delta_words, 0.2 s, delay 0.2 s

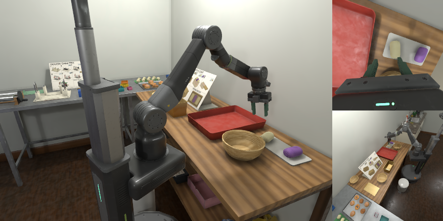R 518 457 1023, 17 98 -7, 65 -17 -74, 56. Base. Camera 615, -1 39 92, 100 1 0

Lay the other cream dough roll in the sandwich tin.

R right 36 down 31 near 36 tipnear 3 tipleft 3
